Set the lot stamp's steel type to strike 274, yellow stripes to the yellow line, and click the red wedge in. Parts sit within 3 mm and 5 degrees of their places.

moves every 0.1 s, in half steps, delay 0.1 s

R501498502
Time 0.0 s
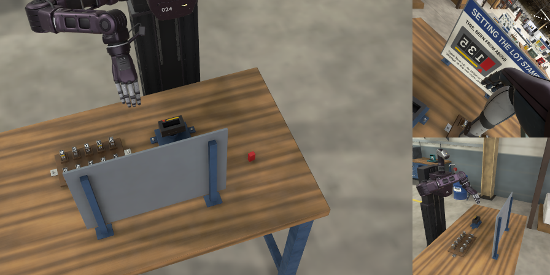C556 R443797496500600500530500405081t513490603i518589604m503590605r489590602l476588586e377771546

Rm500499500
Ri498500500m500484499r500491501l500498501
Ri496500500m500463488r500464495l502480506
R502500503i496500500m501452468r502446473l505455497
Ri497500500m502463463r502455456l506448474
Rm502483472l504465460
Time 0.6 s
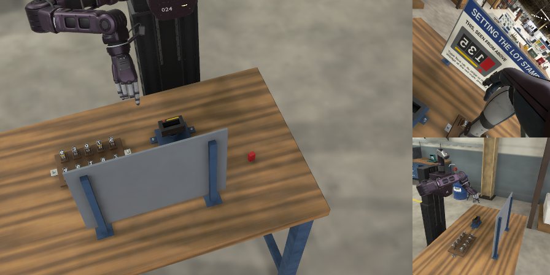C556 R443797496500600500530500405065t513490603i514589604m504546586r490544589l479556590e377771546

hold
Rm500498494l500499486
Rm500499496r500500498l501500498
R501494502r500500498l501500498
R501482502e498484501
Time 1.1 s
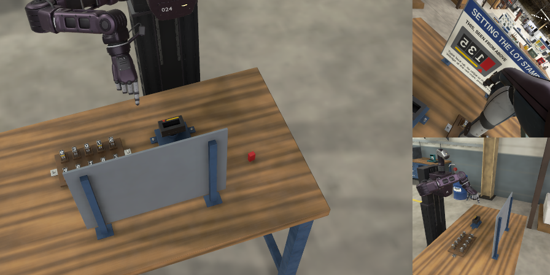C556 R443797496500600500530500405061t513489603i513589604m505536564r491533559l482532553e377771546

R501466502r500500498e498466501
R502450503l500500499e500454500
R502442503e500450500
R502442503r500500499e500450500
R503448500e500452500
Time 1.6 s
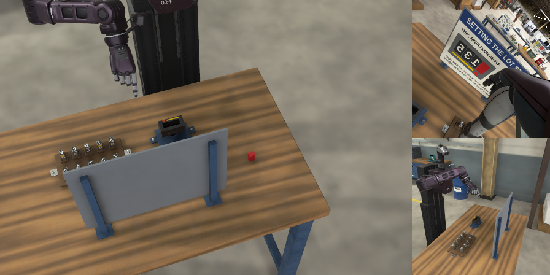C556 R443786496500600500530500405061t513489603i513589604m505536563r491533557l482532550e377763546

R503454500r500501499e498454501
R501454502e498456501
R502456503e498458501
R502460503e498460501
R502472503e496464501
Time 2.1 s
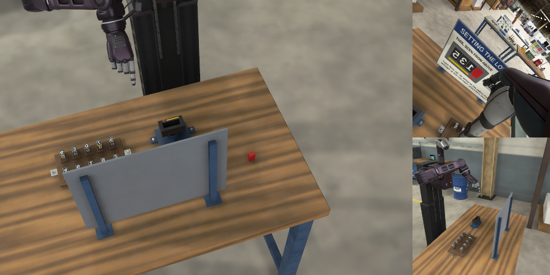C556 R443774496500600500530500405061t513489603i513589604m505536563r492534556l482532550e377751546

R501484502e496480501
Re497492502
hold
hold
hold
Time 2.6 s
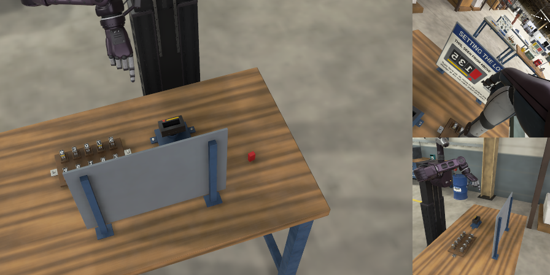C556 R443772496500600500530500405061t513489603i513589604m505536563r492534556l482532550e377746546

hold
B500498500
B501491502
B503482504
B504472506
B505464507
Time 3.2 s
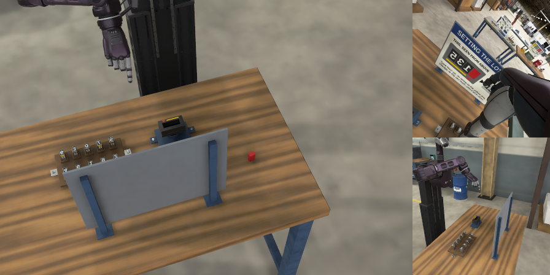C556 R440771494500600500531500405061t513489603i513589604m505536563r492534556l482532550e374746544

B507457508
B508451509
B508447510
B508445511
B509444511
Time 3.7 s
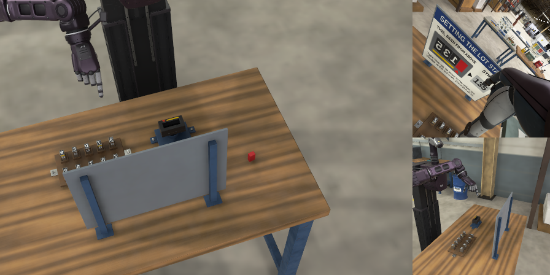C556 R421772481500600500534500406061t513489603i513589604m505536563r492534556l482532550e355746531

B509445511
B508448510
B507452510
B506459509
B505465507
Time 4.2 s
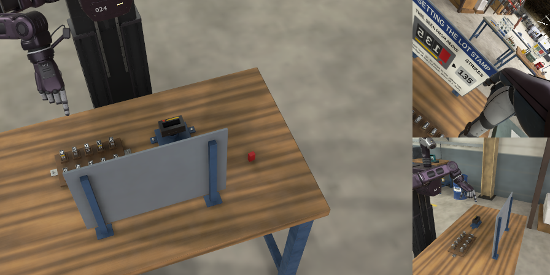C556 R401772466500600500538500407061t513489603i513589604m505536563r492534556l482532550e333746513

B504473505
B503482503
hold
hold
hold
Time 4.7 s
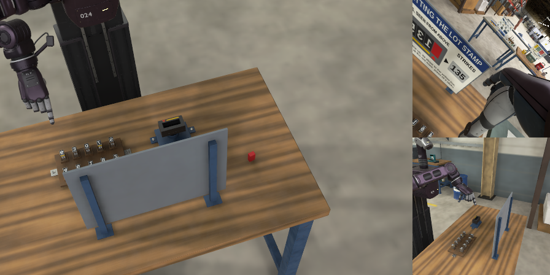C556 R394772461500600500539500408061t513489603i513589604m505536563r492534556l482532550e324745505

hold
hold
hold
hold
hold
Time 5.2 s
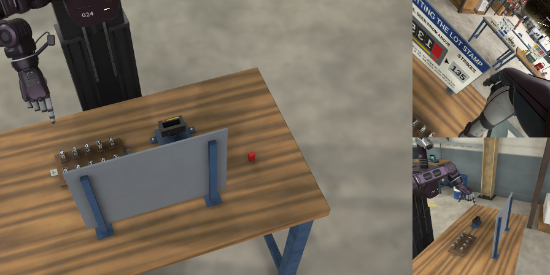C556 R394772461500600500539500408061t513489603i513589604m505536563r492534556l482532550e324746505

R499514506t500503501i500497501
R494534505500502500500t500512501i500489501e483504511
R488556507500504500500t500511501e477504516
R486572508500504500500t500513500i500487500e477508516
R483590511500504500500t500510500i500488500
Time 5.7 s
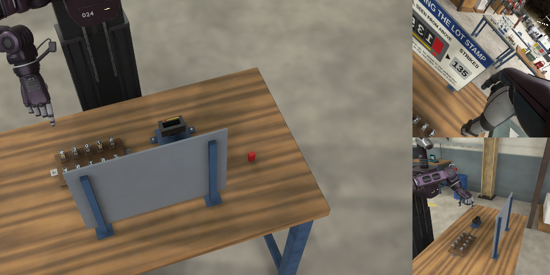C556 R393780462500600500537500407045t513500605i513578605m505536563r492534556l482532550e322746507

R480602510500504500500t500512500i500487500
R479606512500506500500t500507500i500494500m500500499
R479606512500506500500t501521497i501482497m500500498r500500498l500501499
R480606510500506500500t500503500i500497500m500501500r500500499l500501500
R480604510t500502500r501500500
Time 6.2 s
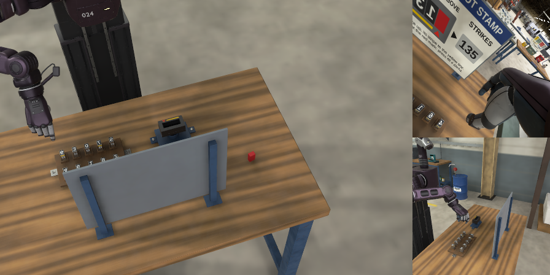C556 R387806464500600500533500406017t513518604i513559604m505536562r492534555l482533550e316755509

R483594511500504500500i499505501m500500501r500500501
R486580508
R491562507498504501500
R494542505
R500522503
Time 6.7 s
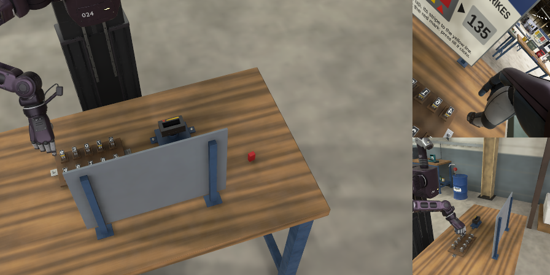C556 R383826466499600500530500405021t513516604i513562605m505536563r492534556l482533550e315764510

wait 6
R502498503
hold
hold
hold
R503514500
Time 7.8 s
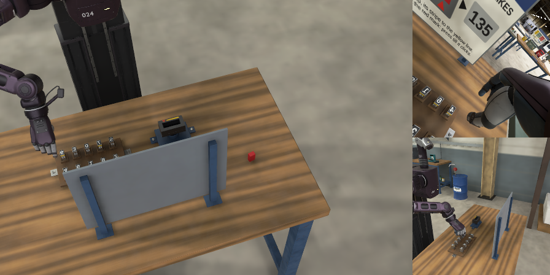C556 R383828466499600500530500405021t513516604i513562605m505536563r492534556l482533550e315765510

R506532501
R507546499
R507552499499498498500
R506556498
R507556499
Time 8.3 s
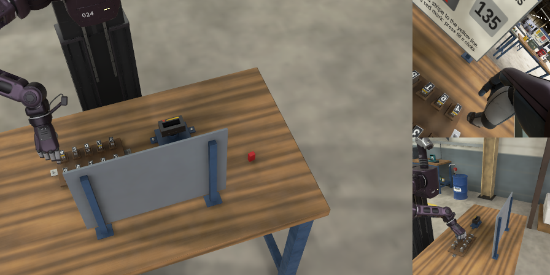C556 R384838466500600500531500405021t513516604i513562605m505536563r492534556l482533550e317768508

R507554499500500500500
R507550499e519518488
R507542499e517514489
R504534499
R503530500
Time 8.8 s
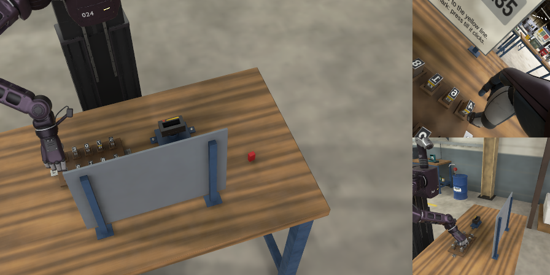C556 R386850465500600500531500405021t513516604i513562605m505536563r492534556l482533550e322773505

R501528502
R501524502
R501516502
R501508502
hold
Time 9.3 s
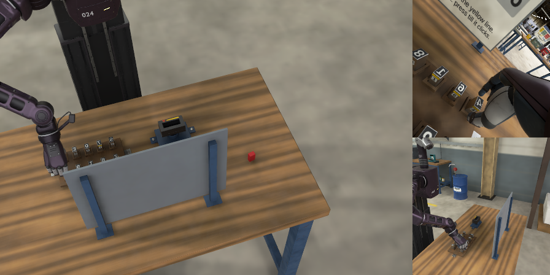C556 R386856465500600500531500405021t513516604i513562605m505536563r492534556l482533550e324776504

hold
Rt500506500i500495500
Rt500512500i500489500
Ri500489500
Rt500504499i500496499m500500499
Rt500508498i501493498m500500498r500500498l500500498
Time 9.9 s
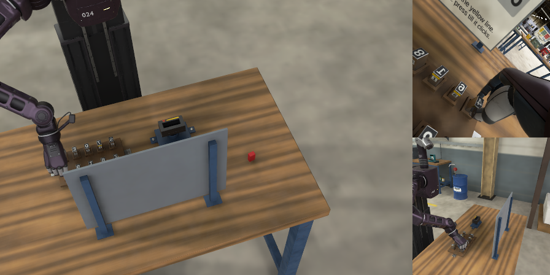C556 R386856465500600500531500405008t513524605i513554606m505536563r492534556l482533550e324776504

Rt501513496i502489496m500500497
R501496502r500500497l501500498
R501480502t501513496i502488496m500500497l501500498
R502460503m500500497r500500498
R508436504r500500498l500500498
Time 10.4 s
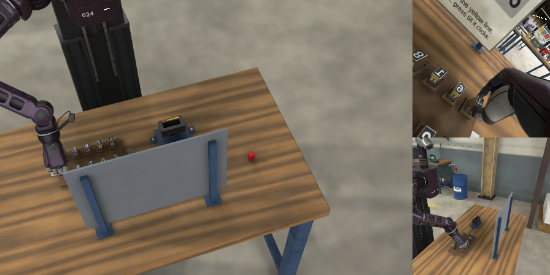C556 R386854465500600500531500405007t513526604i513553605m505536559r492534553l483533548e323776504

R519420511503500500500m500500497r500500498l500500498
R547424524506500501500
R577444539507498502500m500500497r500500498l500500498e544476468
R600466549505498503500e571488454
R606482551505500503500e590500452
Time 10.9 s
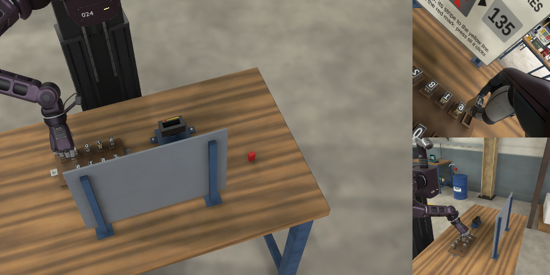C556 R397838470499600503531503405007t513526604i513554605m506537555r492534550l482533545e325769502

R608492553504500502500m500501499r500501498l500501499e598506456
R607494556506500501500e609496460
R609496557507500502500e624472464
R609494554507500502500e636456472
R608494553507498502500
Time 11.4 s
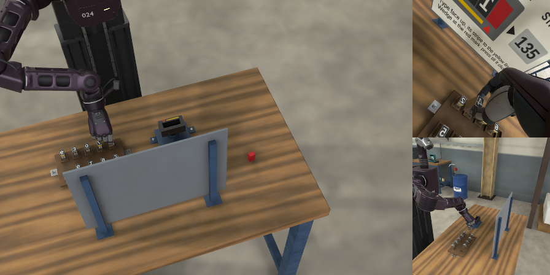C556 R424837483498600508531508405007t513526604i513554605m506537553r492534548l482534544e351767491

R606494554
R605496555504500502500
R605496555504500502500
R606496554506500501500
R606498554506500501500e614484532
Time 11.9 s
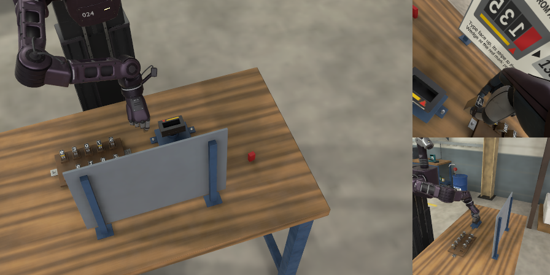C556 R450836496496599512531513406007t513526604i513554605m506537553r492534548l482534544e382765490

R595502550506500501500
R582508543
R556518532503500500500
R531522516
R512518509
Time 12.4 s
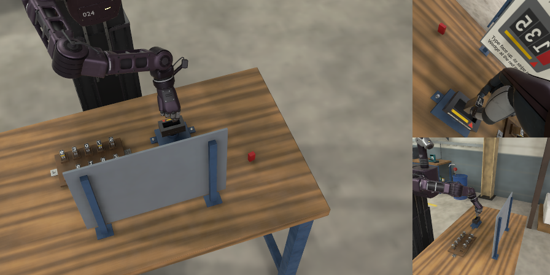C556 R470838506494599516531517406007t513526604i513554605m506537553r492534548l482534544e404766498

hold
R500500503t502512496m500500499r500501499l500501499
hold
hold
hold
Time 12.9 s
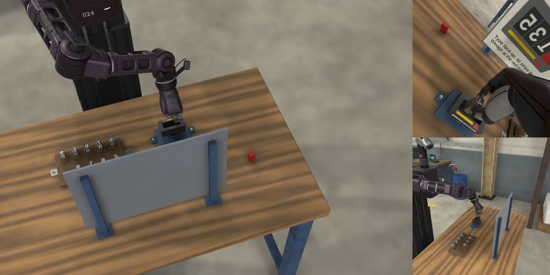C556 R471840506495599516531517406007t513526604i513554605m506537553r492535547l482535543e406768499

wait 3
R498500504
R499502506498498501500e504510502
R502504506497498502500e498518501
R504506505e502522503
R502506503e498516501
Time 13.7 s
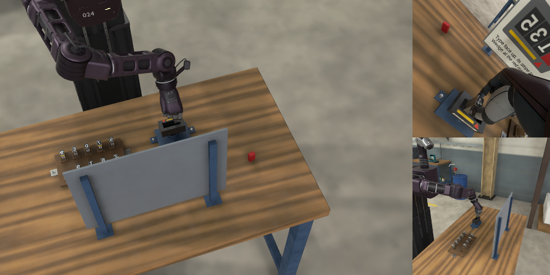C556 R471841506494599515532516407007t513526604i513554605m506537552r492535547l482535543e406770499

R500506503
R500504500
R500504497
R502504499496500498500
R501504502493500498500e501508502
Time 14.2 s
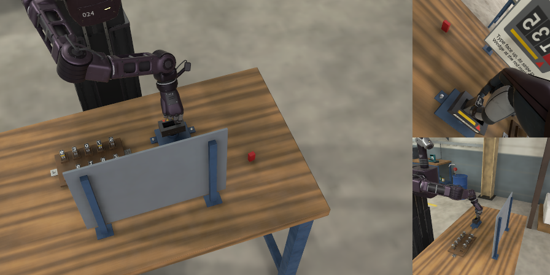C556 R471842506494599515532516407007t513526604i513554605m506537552r492535547l482535543e406772500

R499504508488500497500e500520503
R499506511483500495500
R499508511482500494500e515502509
R500510510485500494500e517490509
R502508509486500496500e517488509
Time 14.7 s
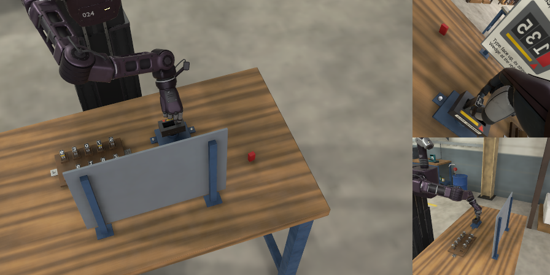C556 R471844507497600503532504405007t513526604i513554605m506537552r492535547l482535543e407775501

R503508508
R502510506
R501510502
R501508502
R500504503
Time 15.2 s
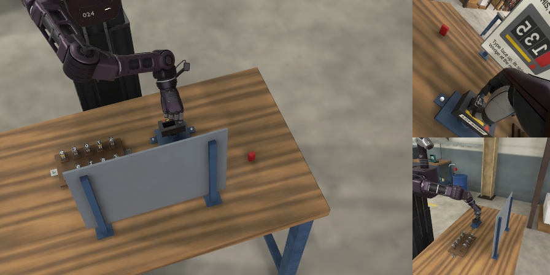C556 R472847508499600499532499405007t513526604i513554605m506537552r492535547l482535543e410774502

hold
R500500503
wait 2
Rt501506499i501494499
Rt500499500i500499500
Rt500498500i500502500
Rt500496500i500504500
Rt500492500i500507500m500499502r500500501l500500501
Ri500508500m500500505r500499505l501498504
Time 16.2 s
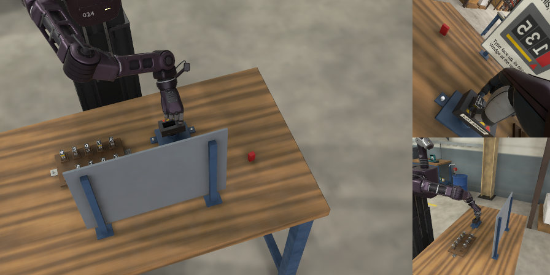C556 R472847508499600499532499405012t513523604i513557605m506537552r492535547l482535543e410775502

Ri500504500m500500506r500499504l500499503
Rm500501506l500498505
R501490502m500500505r500500502l500500503
R500474503
R496462501504510499500m500499502l500500501e502456496
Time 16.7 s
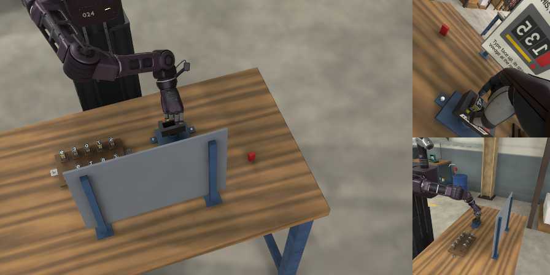C556 R472846508499600499532499405020t513517604i513562605m506537561r492534552l482533548e410774502

R488460497512530499500i500501500r500500502l500500501e507442499
R474466493517550499500e507440499
R460474488520562500500m500500501
R449484484520570500500r500500502l501499501
R444492483520572500500e487464493
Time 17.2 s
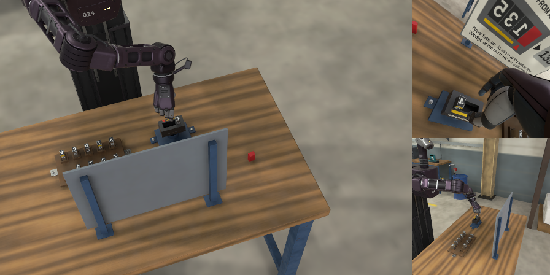C556 R466838506502599510498510401021t513516604i513563605m506536562r492534554l482534549e410763502

R444496483517572499500e483470491
R445498485516572500500e479478489
R445502485512572503500e485474494
R445504485510572503500e493464501
R446504486508574501500e494462502
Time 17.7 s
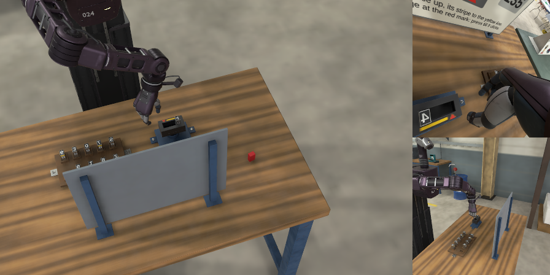C556 R452838503513597519440523423021t513516604i513563605m506536563r492534555l482533550e406756499

R447502488507574502500e483476495
R447502488507574505500e472492487
R447504488507572505500
R449504490505572506500
R450504488503572508500
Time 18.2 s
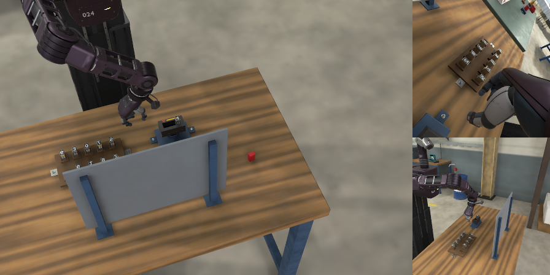C556 R439839499522597514406524476021t513516604i513563605m506536563r492534555l482533550e400751497

R451502490505572509500
R451502490503572510500
R451504490503572510500
R451504490501572512500
R453504489503572513500
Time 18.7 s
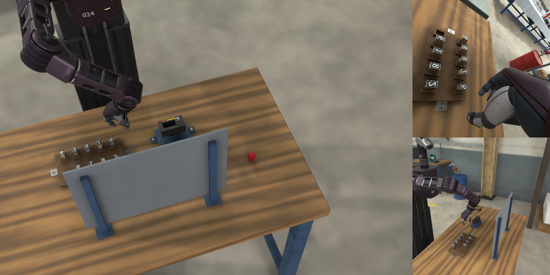C556 R427840496519598503409517537021t513516604i513563605m506536563r492534555l482533550e390754493

R453504489504572515500e459508489
R453508489504570515500e457508491
R456510489505570516500e458510492
R460512491505566516500e461516492
R465516492507558515500e459526494
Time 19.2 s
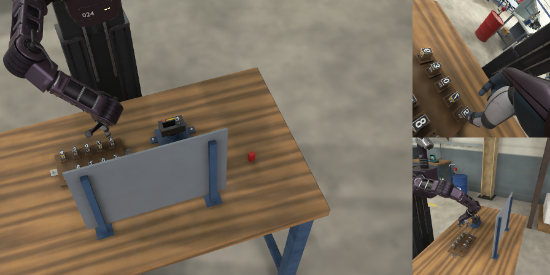C556 R414842492506600498447505585021t513516604i513563605m506536563r492534555l482533550e379756490

R474520493505542509500e468528495
R482526496502520506500e480526498
R489524499500506503500e494516499
Re500508500
hold
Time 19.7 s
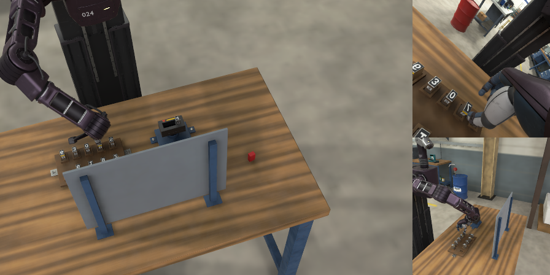C556 R408847491500600500469499595021t513516604i513563605m506536563r492534555l482533550e373762489

hold
hold
R501506504
R502514503
R502522503500502500500
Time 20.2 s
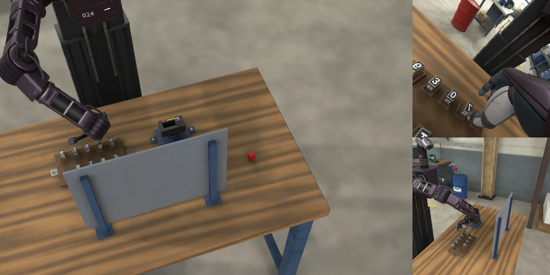C556 R409848491500600500469500595021t513516604i513563605m506536563r492534555l482533550e373762489

R501524502
R500528503
R501528502
R502524503
R501516502t500505500i500495500
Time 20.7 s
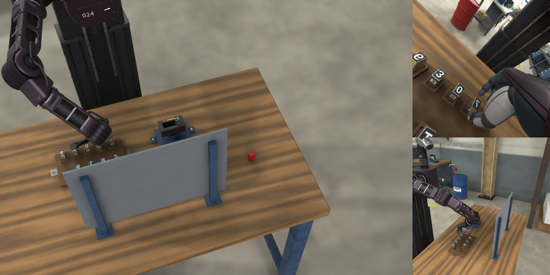C556 R409855491500600501470499595021t513516604i513563605m506536563r492534555l482533550e374767489

R500508503t499511500i500489500
Rt499511500i500489500
Rt500502500i500498500
Rt501505498i501494498m500500498r500500499l500500499
Rt501510496i502490496m500500497r500500497l500500498
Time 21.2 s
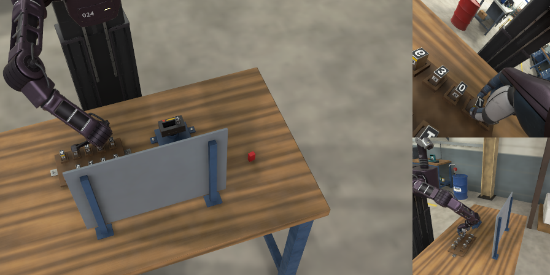C556 R409857491500600500470500595009t513524604i513555605m506536563r492534555l482533550e375769489

R501496502t501512496i502488496
R502480503m500500497l501500498
R502462503499498498500m500500497r499500498l501500498
R501446504496488495500r499500498
R502438503495476491500t501511497m500500497r500500498l500500498
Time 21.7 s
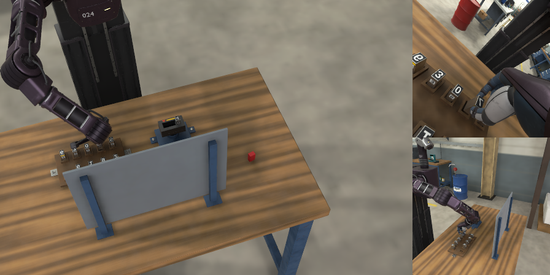C556 R409852491501600500469501595007t513526603i514553604m506537558r492534552l483533547e374766489

R511442507493456485500
R520452510491440479500m500500497r500500498l500500498
R533464512490432477500
R541472513491430479500e528466506
R546480513491428482500m500501498r500501498l500501499
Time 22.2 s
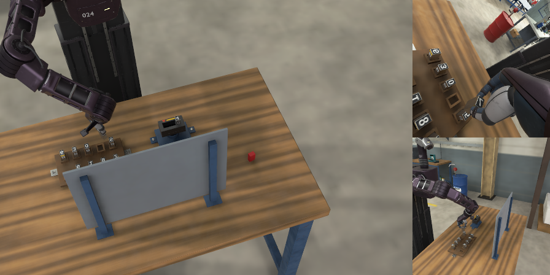C556 R414840492518598497432515571007t513526604i514553604m506537554r492534549l482533545e372755490

R547484514491428482500
R550490514492428483500
R548492513493428485500
R548494513494426487500r500501499l500501499
R551496513493426488500
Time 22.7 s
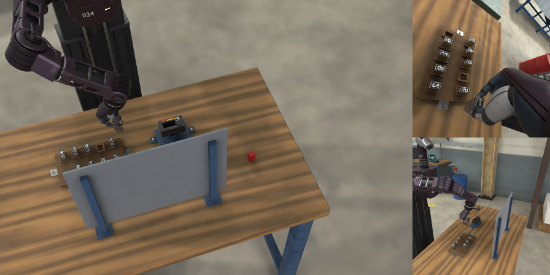C556 R426837495531595506406530517007t513526604i514553604m506538553r492535548l482534544e381751491

R550498514493426488500
R551496513493426491500e537492512
R551496513491428492500e538488513
R552496515492426493500
R551496516492426496500
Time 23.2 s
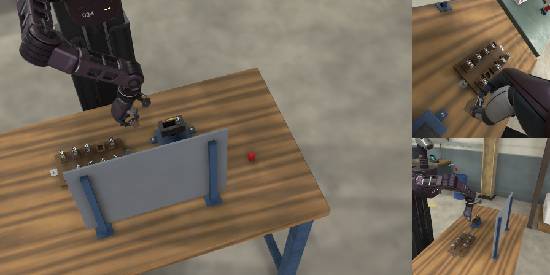C556 R439836498530593521418536455007t513526604i514553604m506538553r492536547l482535543e390749494

R552496515490426497500
R551496513489428496500
R551496513489428499500
R551496516487426500500e526510510
R554498516486426501500e526512510
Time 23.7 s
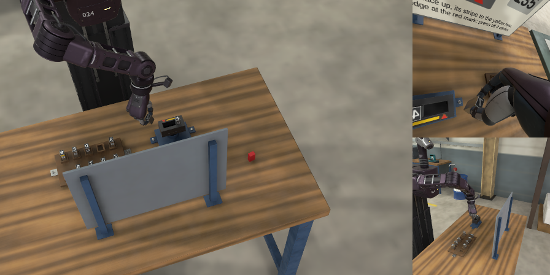C556 R451836501515595528463532413007t513526604i514553604m506538553r492536547l482535543e399748497

R551500516486428501500e527510512
R551502516484430502500e522516508
R545504515485436504500e517524505
R540508515487444503500e511530501
R529514511491466502500e507534499
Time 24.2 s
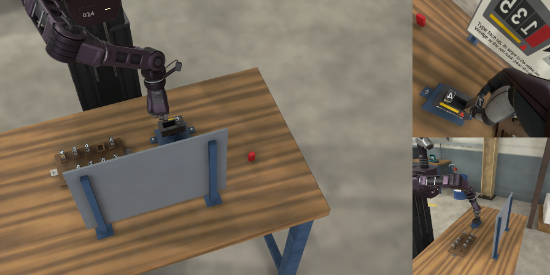C556 R463837504497598520520520404007t513526604i514553604m506538553r492536547l482535543e405752499

R522522508494486499500e507544499
R512516506
R505508503
hold
hold
